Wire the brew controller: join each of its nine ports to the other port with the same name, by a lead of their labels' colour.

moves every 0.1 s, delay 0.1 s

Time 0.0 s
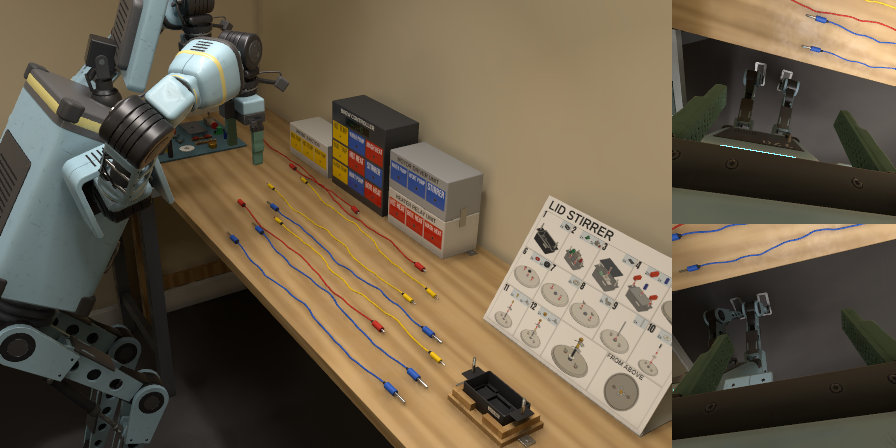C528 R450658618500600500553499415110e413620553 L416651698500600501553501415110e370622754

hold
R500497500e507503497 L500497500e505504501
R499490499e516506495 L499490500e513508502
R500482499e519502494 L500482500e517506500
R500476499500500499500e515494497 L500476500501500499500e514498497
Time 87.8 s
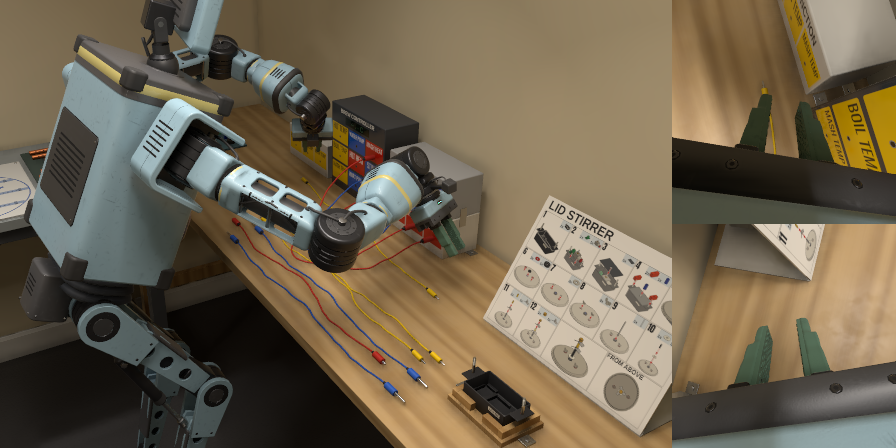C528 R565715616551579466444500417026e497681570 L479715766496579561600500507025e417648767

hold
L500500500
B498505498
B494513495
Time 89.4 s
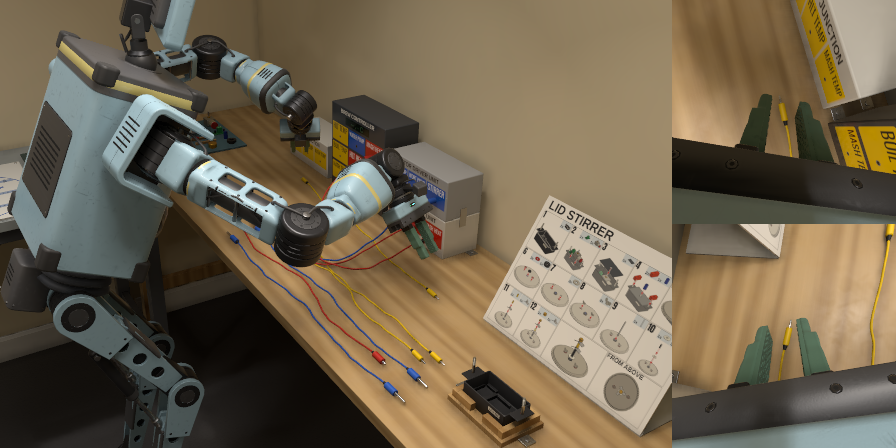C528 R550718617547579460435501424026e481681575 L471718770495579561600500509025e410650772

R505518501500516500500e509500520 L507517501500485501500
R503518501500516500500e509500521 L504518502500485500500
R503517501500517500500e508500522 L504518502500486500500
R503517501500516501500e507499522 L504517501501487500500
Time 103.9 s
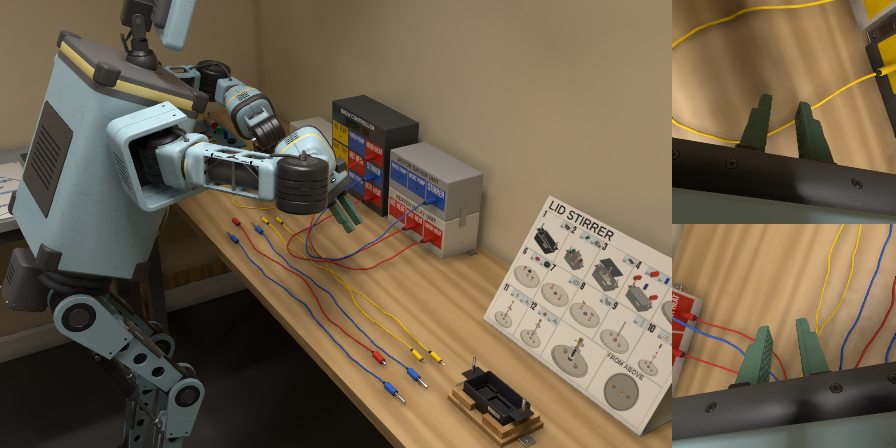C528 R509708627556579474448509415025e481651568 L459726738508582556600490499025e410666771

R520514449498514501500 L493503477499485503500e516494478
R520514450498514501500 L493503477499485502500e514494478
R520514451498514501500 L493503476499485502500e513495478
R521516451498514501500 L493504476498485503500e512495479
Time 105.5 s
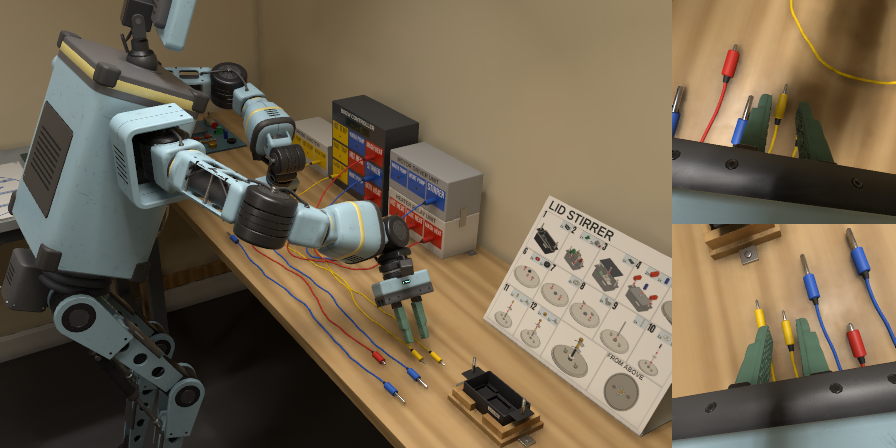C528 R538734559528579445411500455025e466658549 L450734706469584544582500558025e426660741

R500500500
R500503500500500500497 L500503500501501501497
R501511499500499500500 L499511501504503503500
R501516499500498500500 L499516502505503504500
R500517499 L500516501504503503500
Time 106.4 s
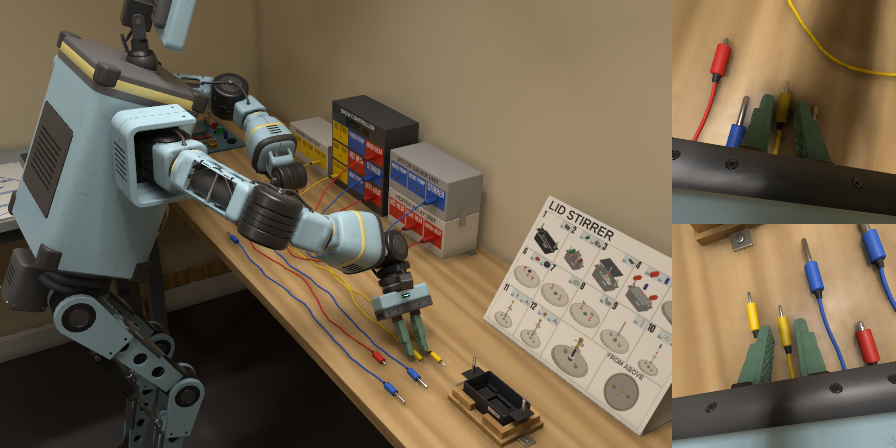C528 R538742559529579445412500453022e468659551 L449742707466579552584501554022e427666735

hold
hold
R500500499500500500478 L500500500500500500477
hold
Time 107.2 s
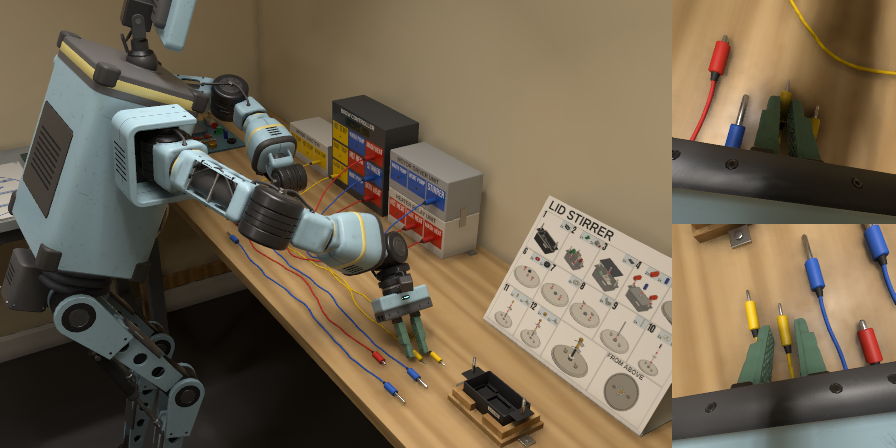C528 R538743559529579445412500453021e468660551 L449743707466579552584500554009e427666735

hold
hold
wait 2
R499490501501499500500 L500490499500501499500
R497478502501498501500 L500478497499502499500
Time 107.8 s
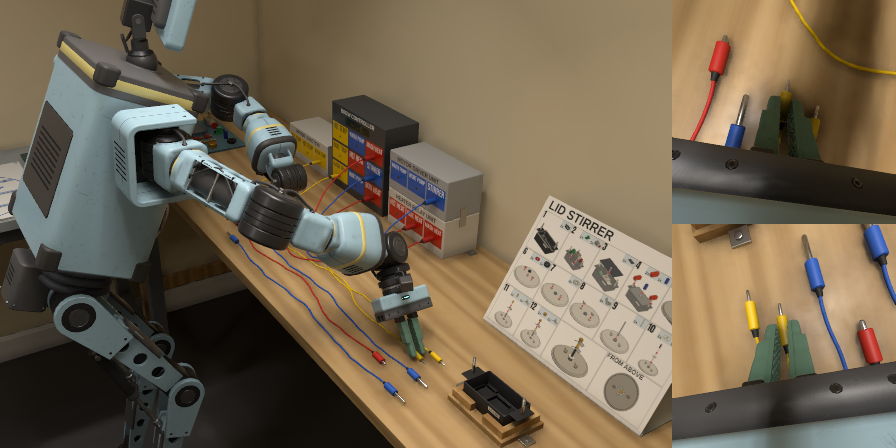C528 R538743559529579445412500453009e468660551 L449743707466579552584500554009e427666735

R495467502502495501500 L499467495498504499500
R493461501502493502500 L497461493497506499500
R491459500504490503500 L496459492496510498500e499466507
R490462500506487504500 L495461491494513497500e497459507
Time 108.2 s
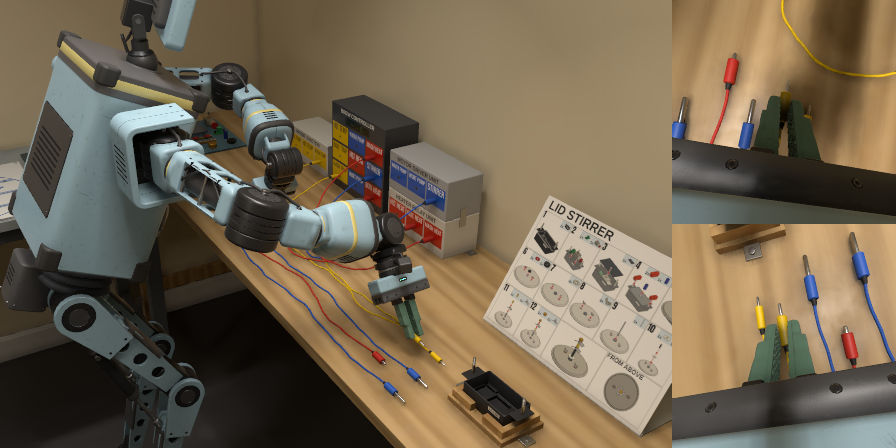C528 R536730560531581450415500447009e461658545 L449730704471581551587500549009e427657738

R490471499507486505500 L495470491492514496500e495466510
R491481499508485507500 L495481492490514496500e493479516
R493489500508485508500e483504492 L497489494489514497500
R494493500508485508500e487505494 L497493495489514497500
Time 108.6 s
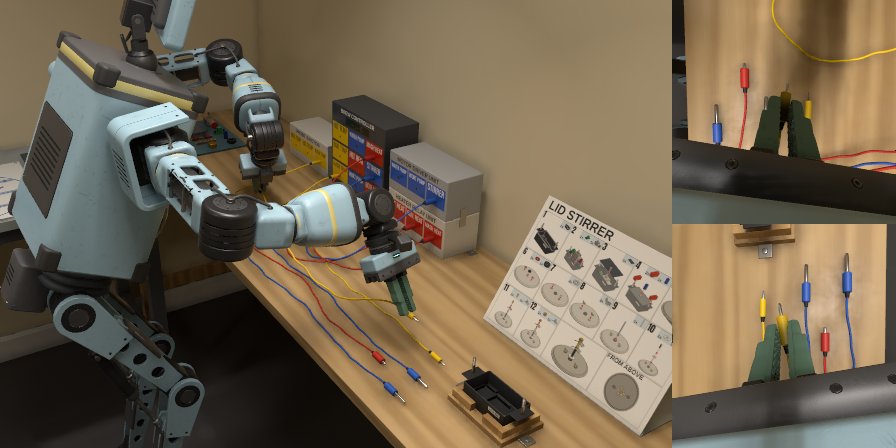C528 R532717560533588465428500431009e450658538 L447717701486588546595500530009e425643742

R493495499508485509500e491504496 L497495495489513498500
R493495499507486509500 L497495495488513498500
R493495500506486510500 L497496495488514499500
R494493500505485510500 L497494495489514500500
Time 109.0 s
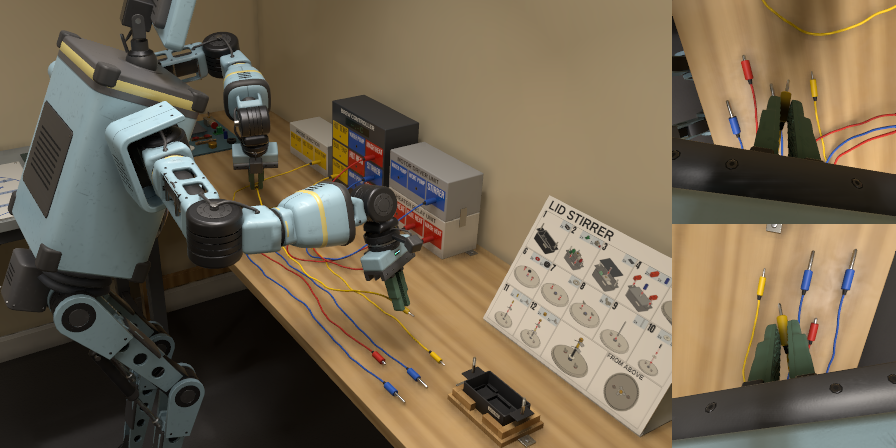C528 R529714559527595483444501417009e445659536 L446714698497595532600500510009e421642751

R494488501505485510500 L498488494489514500500
R493483503504486509500 L498482495490514500500
R491475512503488507500 L498475505493513501500
R488470524501490504500 L497471517497511501500
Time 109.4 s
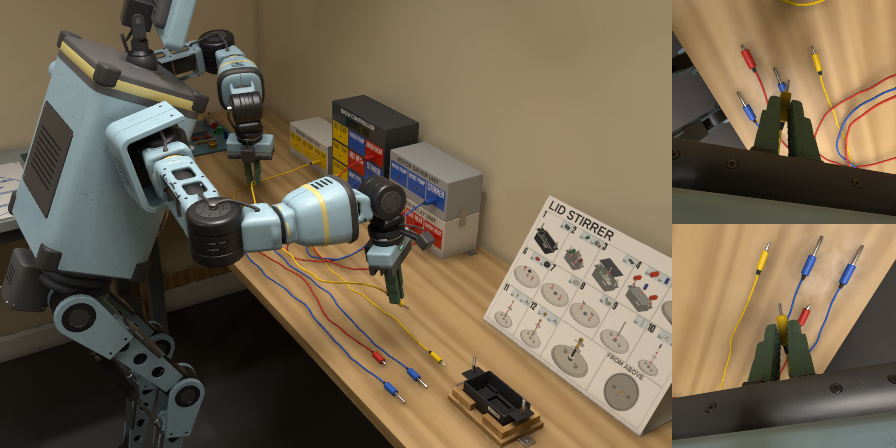C528 R526709560515599495464500407009e446658536 L444709696503599516599499488009e417641759

R485475536499494500500 L495475532500508500500
R483483544499497498500 L493484542502505500500
R482488548499498498500e508499503 L492489548503504500500e469493533
R482490549499499498500e512499506 L491490549503504499500e467492532
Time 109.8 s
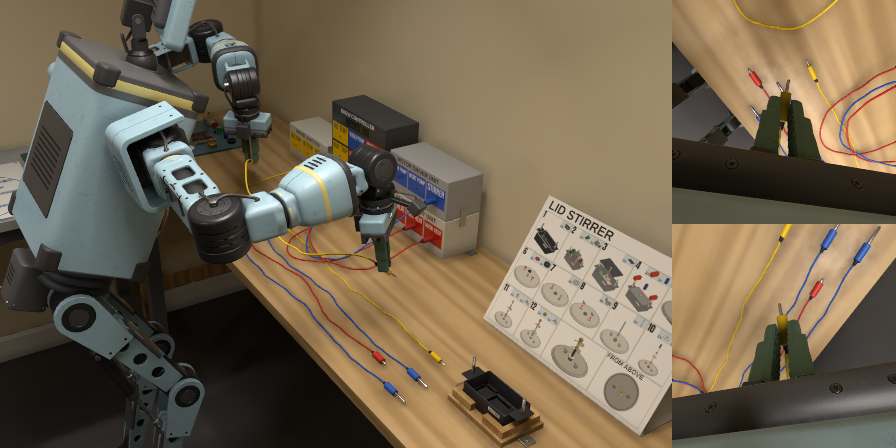C528 R520699574514599496473500404009e448657537 L443699708504599514597499475009e408637771

R483491549500499497500 L491491549503504499500
R482491549500499497500 L492492549503504499500
R482492549499499498500 L492492549503504499500
R482493549499499498500 L492493549504504499500
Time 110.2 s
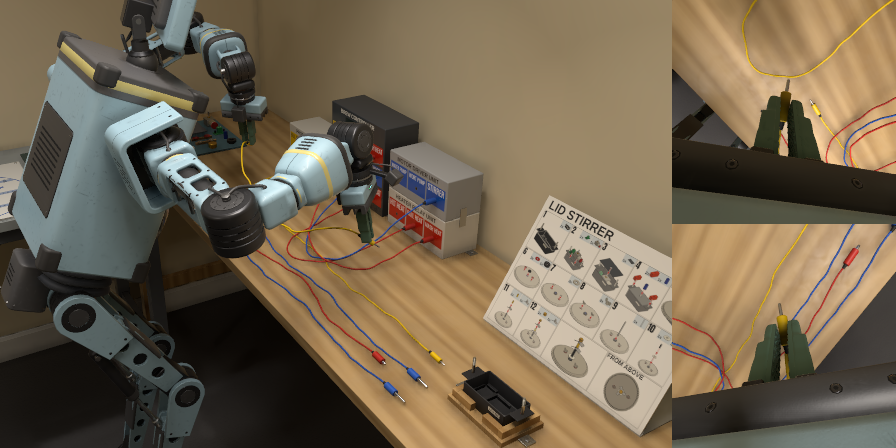C528 R513695596519598495475500403009e454656540 L439695730507598517595499469009e393635785

R482493549500500497500 L492493550504503499500e461499521
R483493548500500497500 L491493550504503499500e459498519
R483493548499499497500 L491493550503504499500
R482494549499499497500 L491495549503504499500
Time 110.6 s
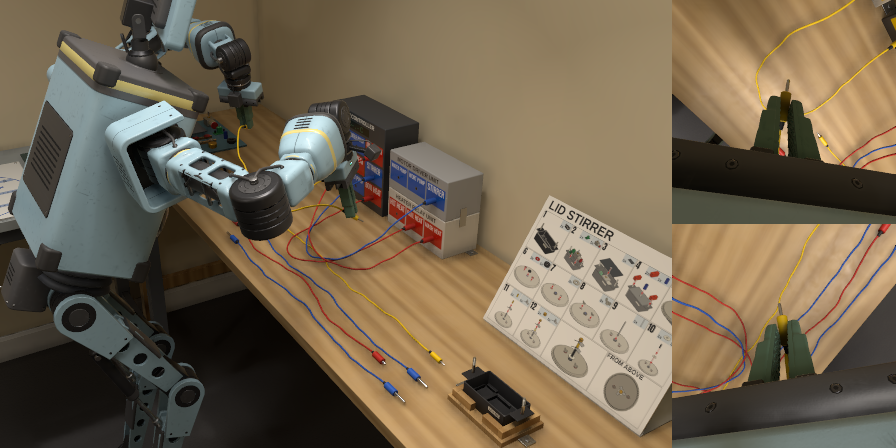C528 R505691617523597495476500403009e466651549 L435692751509597522593499464009e376635795

R482494549500500497500 L492494550504503499500
R483494549500500497500 L492494550504503499500
R483494549499499497500 L492494550503503498500
R482494549499499497500 L492494550503503498500
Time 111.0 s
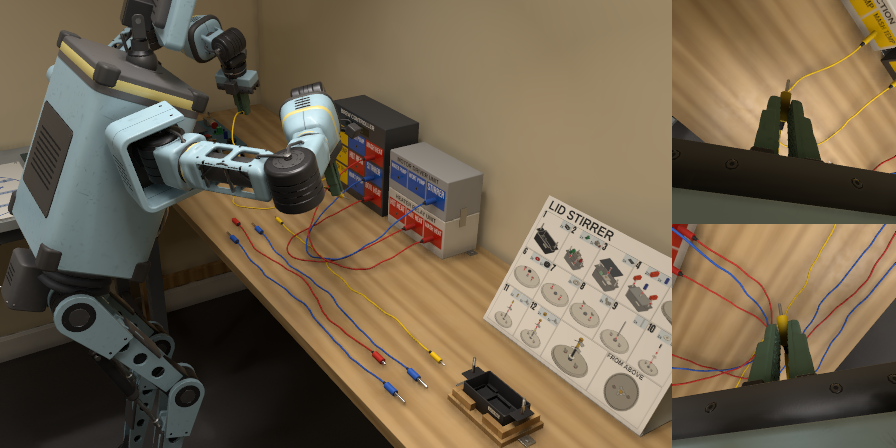C528 R498689639528596494476501403009e480646566 L432689773512596526591500459009e359639800

R482494549499500497500e518471552 L491494550503504499500e483506502
R483494549500500497500e513469553 L491494550504504499500e471507501
R483493549500500497500 L491495550504503497500
R481495549499499498500 L490496550503503498500
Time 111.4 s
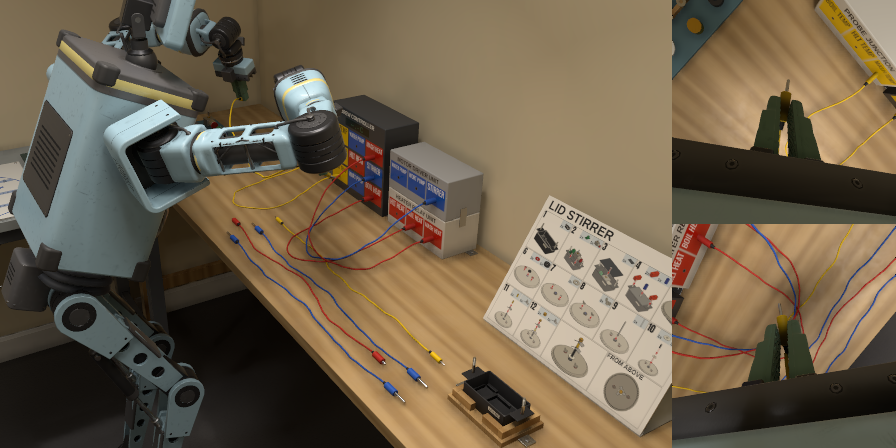C528 R490686661533594493477500403009e489636589 L428687795515594529589500454009e346642802

R482493550499499497500e501480558 L492493550503503498500
R483495549500500497500e494476556 L492495550503503498500
R483494547500500496500e491481553 L491495548503503498500
R483496545500499497500e490491551 L491495546503503498500
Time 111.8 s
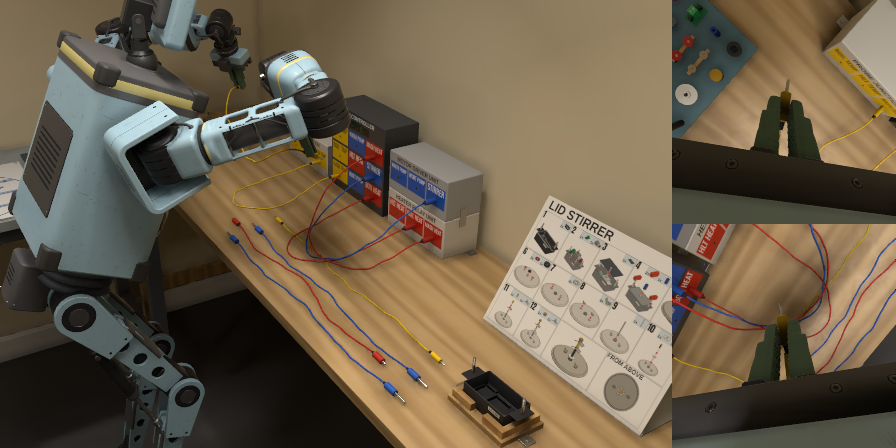C528 R482683682537593491477500403009e490628615 L424685817519593532587499450009e337644802

R485496541500499498500e489494545 L493495541503503498500
R488496534500500498500 L495496534503503499500
R493498519 L497498520
R498500506
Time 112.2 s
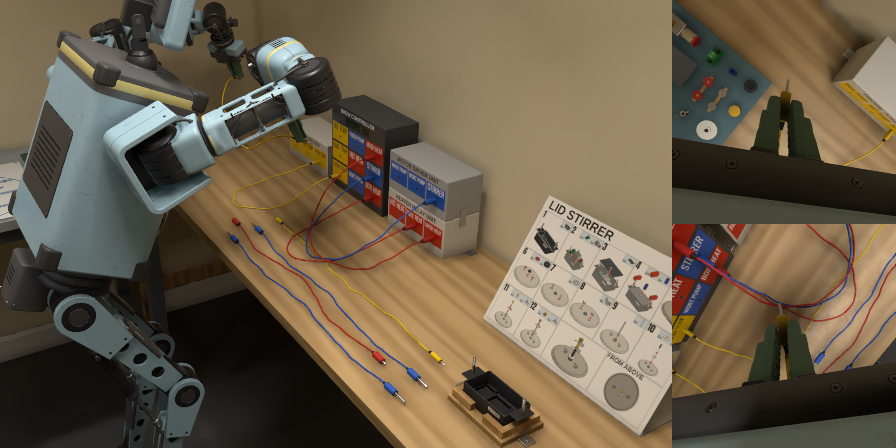C528 R476681700540591491477500403009e485625635 L421683835523591535584500446009e333646801

hold
hold
hold
hold
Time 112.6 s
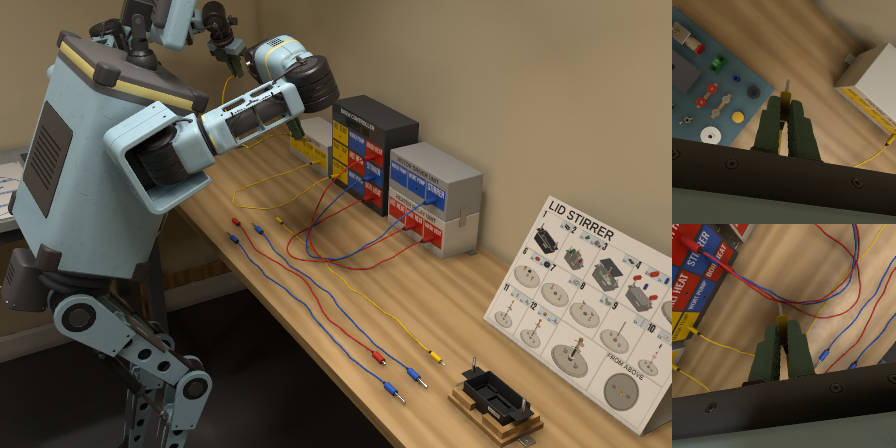C528 R475681701541591491478501403009e484625636 L421683836523591535584500446009e333646801

L500500500
hold
B500498502
B501492510
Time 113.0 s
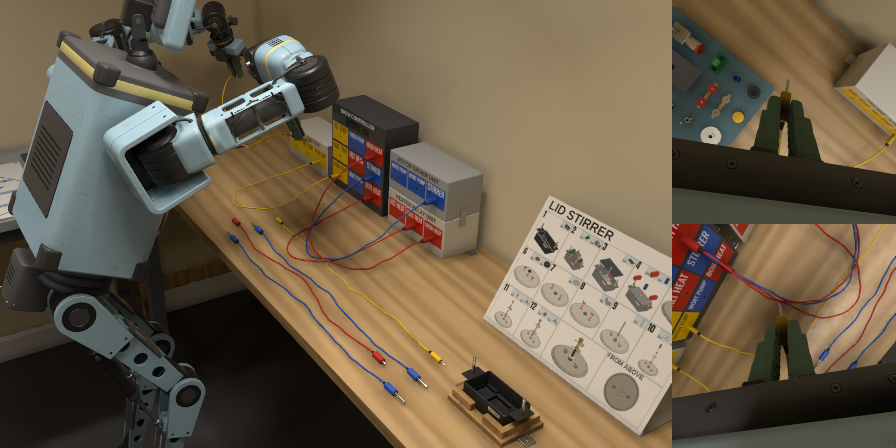C528 R475681701541591491478500403009e484625636 L421683837523591535584500446009e333646801

B502483520
B503476529
B504472533
B504471534
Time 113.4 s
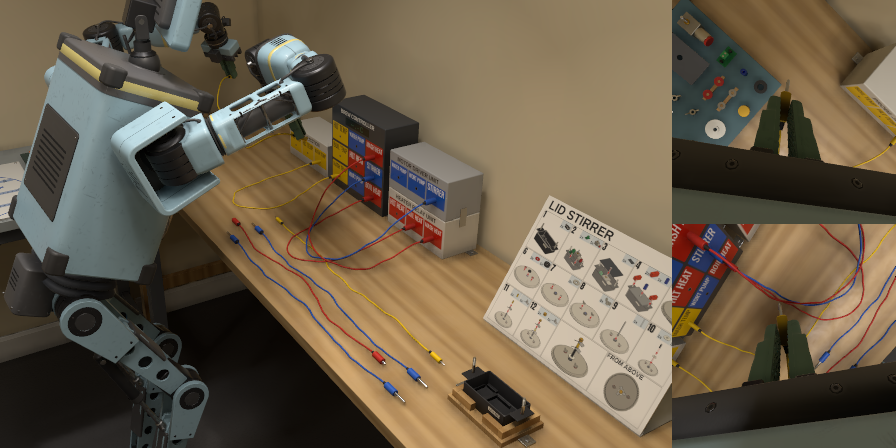C528 R477681703541591493483500401009e489625638 L415683835521591536587500450009e330646795

B503474531
B502480524
B502488514
hold
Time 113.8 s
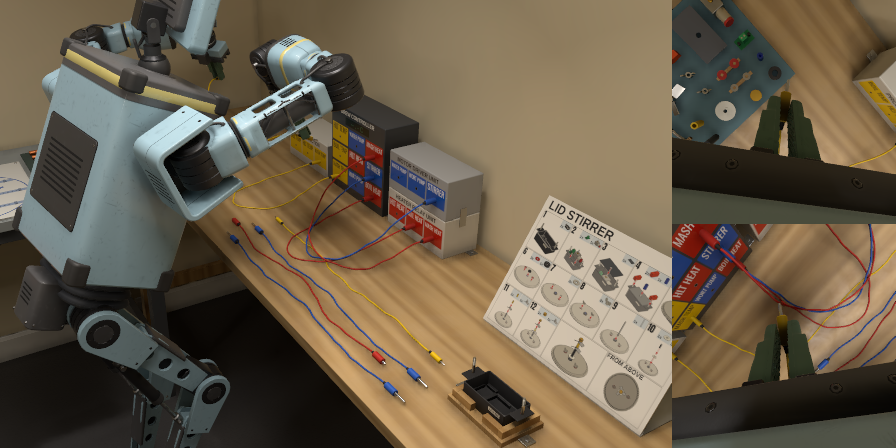C528 R480681703541591497492501400009e498625640 L406683829518591538591500458009e324646782

hold
hold
hold
hold
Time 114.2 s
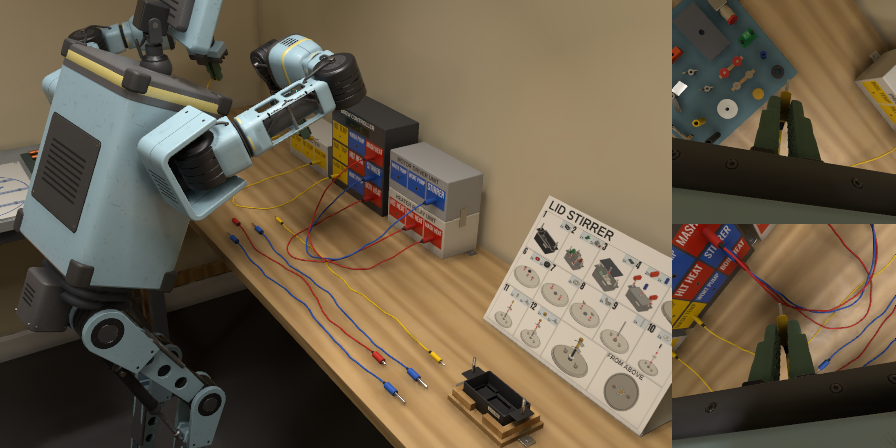C528 R480681704542591497493500400009e499625641 L405683829517591538591500459009e324646781

hold
hold
hold
hold
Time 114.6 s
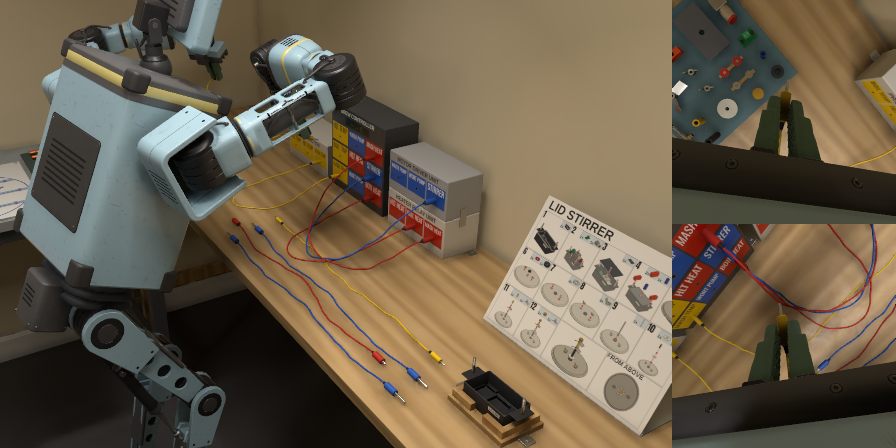C528 R480681704541591497493500400009e499625641 L405683829517591538591500459009e324646781

hold
hold
R498501511500496499500 L508501493501504499500
R496502523500491497500 L518502486502509499500
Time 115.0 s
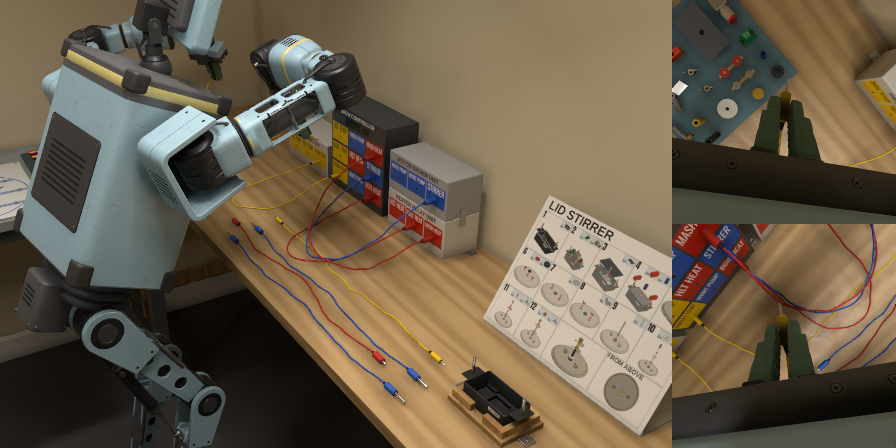C528 R480681704542591498493501400009e499625641 L406683829518591538591500459009e324646781

R495504533500487496500 L526504481504513499500
R495506539500485495500 L532507478504515498500
R496508543501483494500 L536510476504516497500
R497509545502482494500 L538514476504517496500
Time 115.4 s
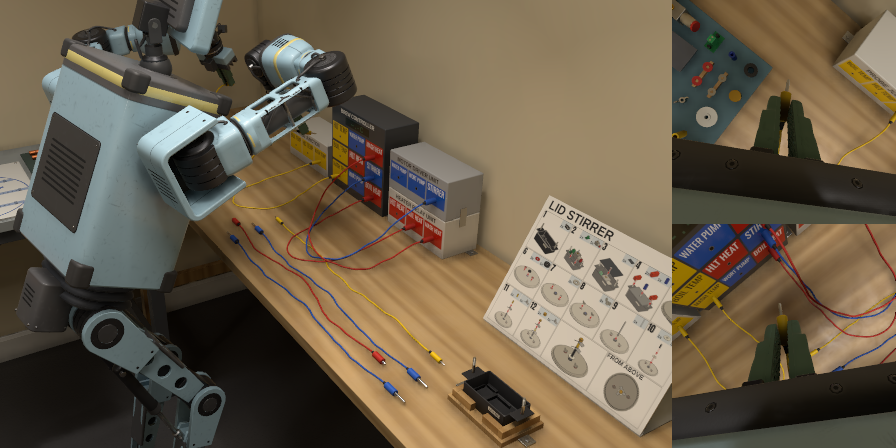C528 R478684719547588506513500401009e494626650 L418685820528588538581500441009e327646782

R499513546502483494500 L539519478504517496500
R502516545502484494500 L540525481504516496500e517505504
R507520540503486495500 L538533488504513496500e519507504
R512522535503489496500 L535538494503511496500e521512504
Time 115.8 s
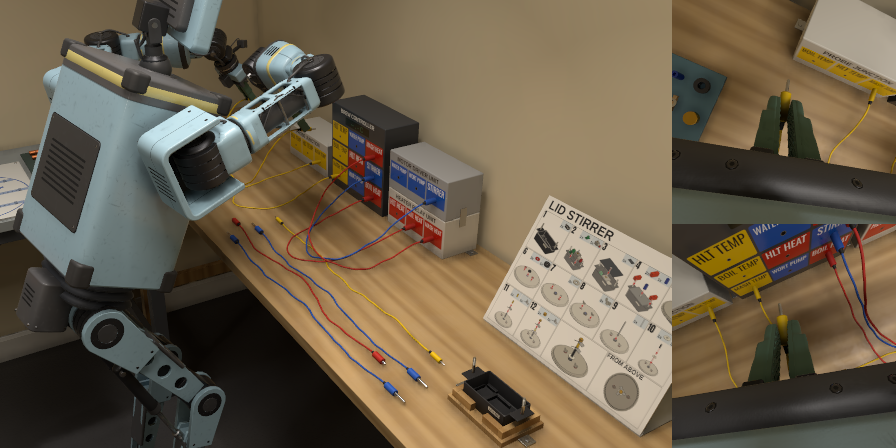C528 R478690738552583520537499407009e487631660 L435695811541584535564500423009e334648784

R515525529502491496500 L531543499502509496500e520515503
R515527526502493497500 L528544502502507496500
R516530523502494497500 L526545504502505497500
R516534519502495498500 L524546506502504498500
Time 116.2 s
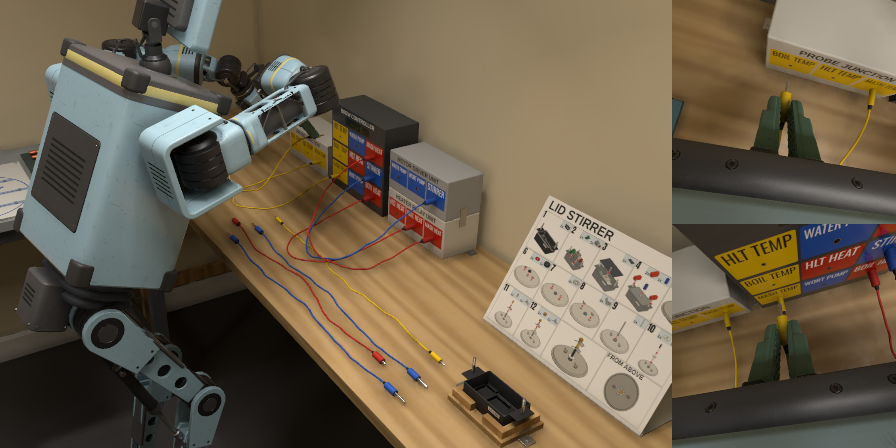C528 R484701751553580528548499412009e485638665 L448713810550580532554500416009e343654785

R515534514 L519541507
R513534510 L514537507
R510528507 L509529507
R507520504 L506521505
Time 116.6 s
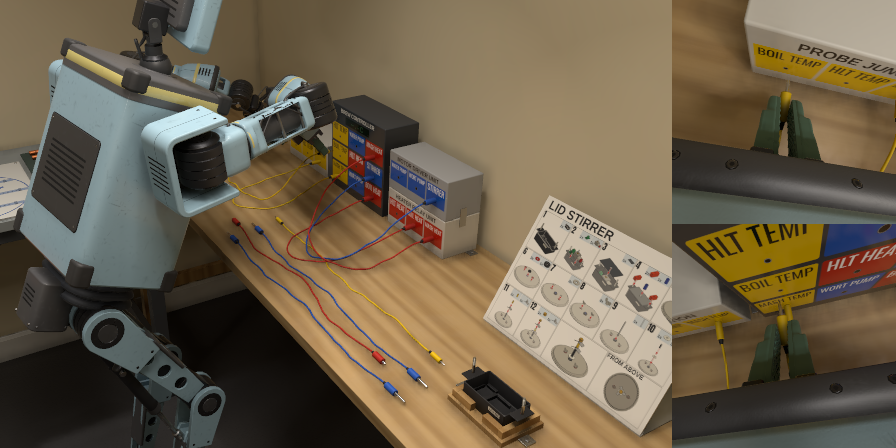C528 R490715756553579531551500414009e483648668 L456731813552579531551500414009e353663785

R504510502 L503510503
hold
hold
hold
hold
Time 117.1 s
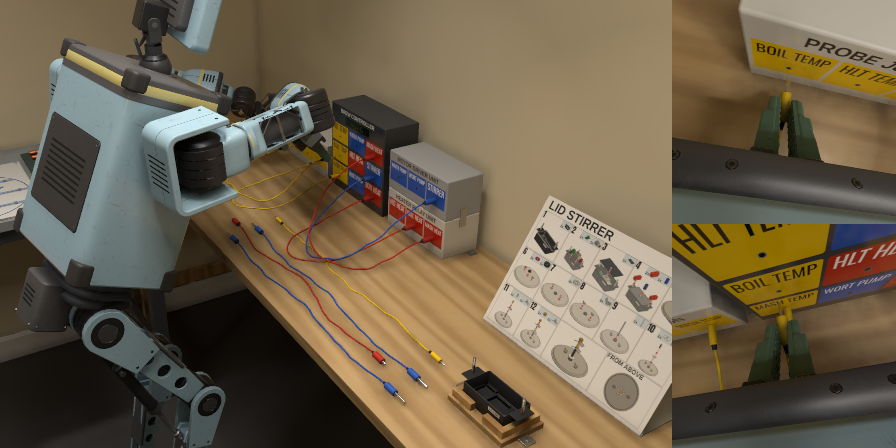C528 R492719757553579531551500414009e483652669 L457734814552579532552500414009e356665784

R503500500 L501499502
R505499501500499500500 L502499503500501500500
R506499501 L503499503
R506499502500499500500 L503499502
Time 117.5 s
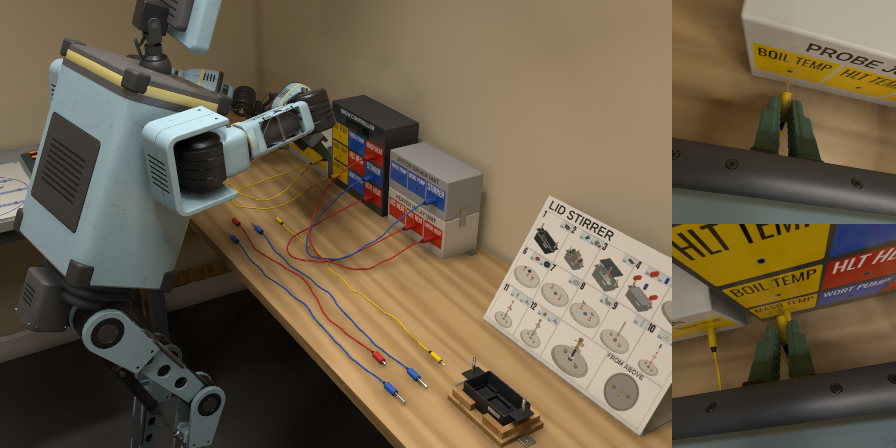C528 R493719757553579532552500414009e483652669 L457734815552579531551500414009e356665784

R506500503 L504499503
R505500503 L505500503
R504500503 L505500503
R505500503 L504500503
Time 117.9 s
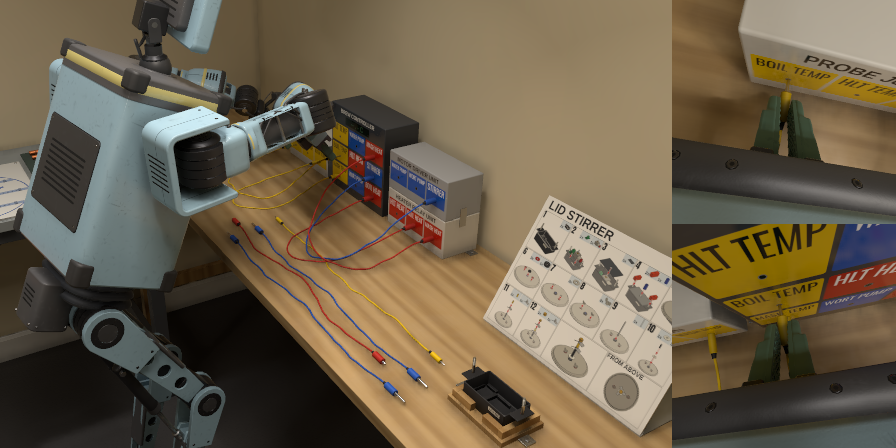C528 R495719759552579532552500415009e483653669 L459734816552579531551500414009e358665784

hold
L502499501500500500500
hold
hold
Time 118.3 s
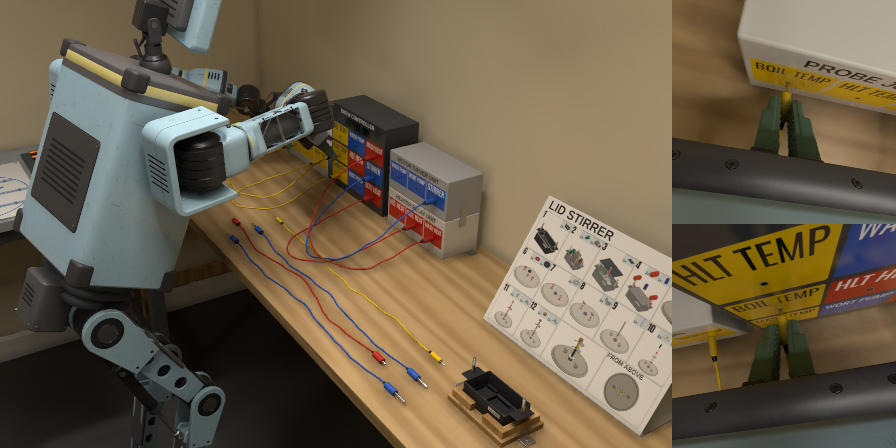C528 R496719759552579532552500415009e483653669 L460734816552580531551500414009e360666784

R505500503 L504499503
R510500505 L507499505
R512500506 L509499506
R514500507 L509500506
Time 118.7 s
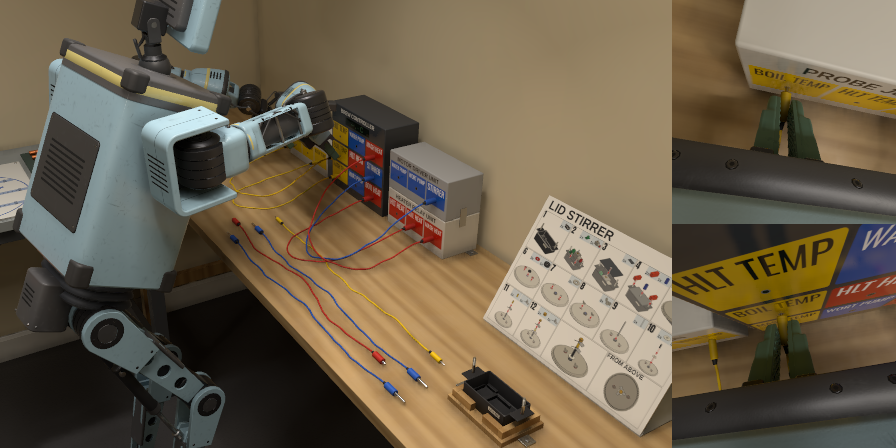C528 R497719760552579532552500415009e482653670 L461734817551580530551500414009e361666783

L511500507
L512500508
hold
hold
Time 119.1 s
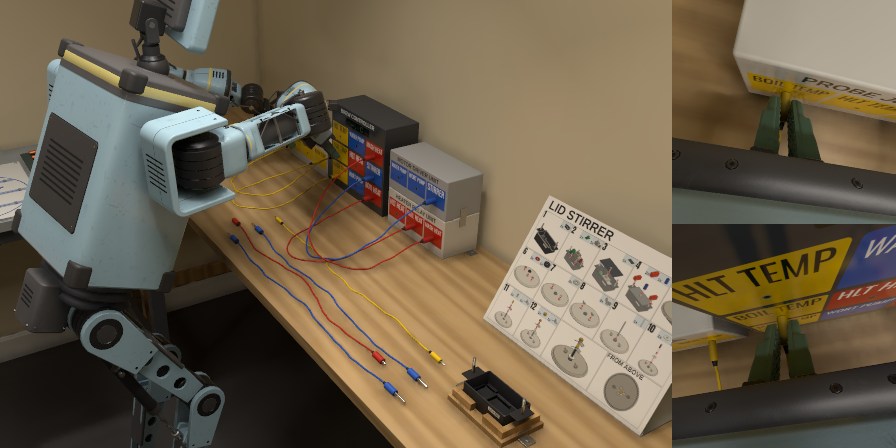C528 R498719760551580531552499415009e481654670 L462734818551581530551500414009e364666783

R504500502 L504499503e497496501
R499499499 L498499500
R498499498 L498499499
R498499498501500499500
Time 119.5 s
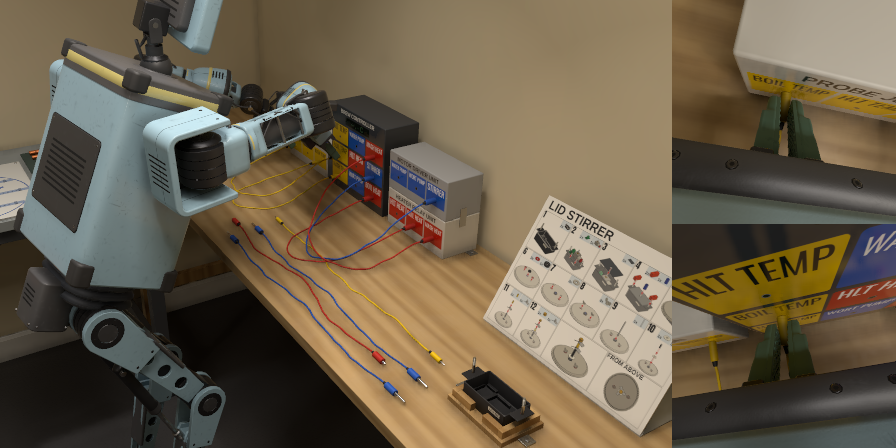C528 R498719760552579532553500415009e482653670 L462734818552580530551500414009e362665783

L499499499
hold
R500499499500500500500
hold
hold
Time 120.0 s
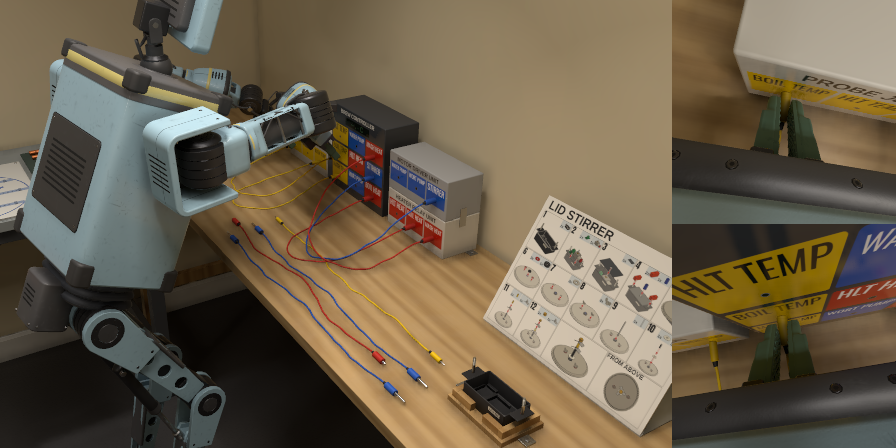C528 R498719760552579533553500415009e483653669 L462734818552580531551500414009e362665783

R499499499
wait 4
R499499499500500500516 L498499499500500500516
hold
hold
hold
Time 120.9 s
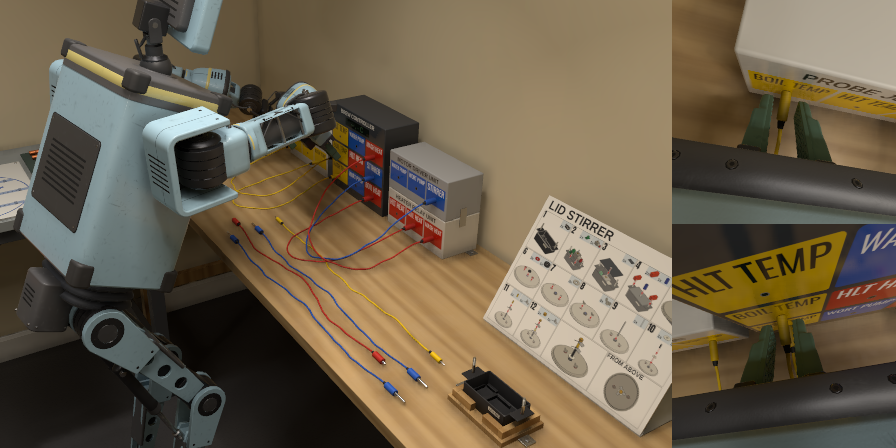C528 R497719760552579533553500415025e483653669 L462734817552579531551500414025e362665783

hold
R497495498 L497496499
R491487495 L493489496
R485478490 L491484494
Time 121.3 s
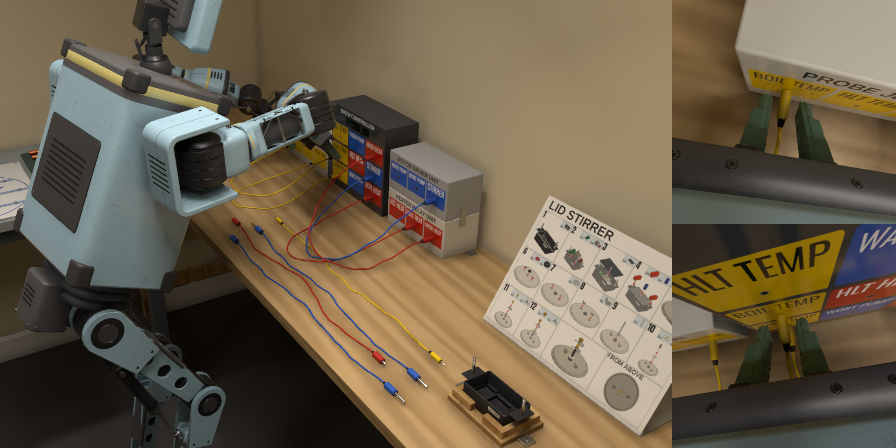C528 R497718759552579533553500415025e483653669 L461734817552580531551500414025e361665784

R481472484500501500500 L491484493
R482468475500503500500 L492487490500498501500
R485469464499505500500 L495489485500497501500
R491475455499508500500 L497492479499495500500
